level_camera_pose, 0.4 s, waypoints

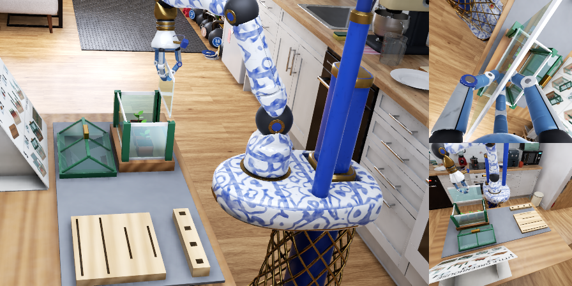R -74 720 1805, 9 98 -20, -97 4 -26, 1, tips 0 -11 147, 6 4 146, -6 4 146. Base. Camera 1873, 5 46 88, 99 -12 0
R481680701509598480403504474001t500500500i500500500m500500500 B500500500

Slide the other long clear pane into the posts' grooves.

R482702701511598482404505473000t500510495i490493494m509494494
